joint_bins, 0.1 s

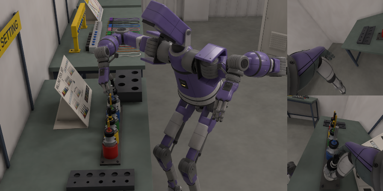R joints 139 105 -110 132 102 -64 8, 325 -286 156, -30 24 -92, 89 42 -17, 46, tips 14 15 125, 24 76 125, 6 77 125, -10 43 56. L joints 104 117 -47 128 98 -74 27, 334 429 323, 0 0 -100, -99 -17 0, 96, tips 15 12 123, 21 -106 124, 4 -106 125, -13 -107 122. Torso joints 384. Base. Camera 1569 1148 1217, -62 -60 -50, -69 73 -1

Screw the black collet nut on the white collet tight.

127 120 128 120 141 123 102 129 128 127 128 128 128 128 128 129 128 128 128 128 128 128 128 128 128 128 128 255 128 128 128 128 128 128 128 128 128 128 128 128 128 128 128 128
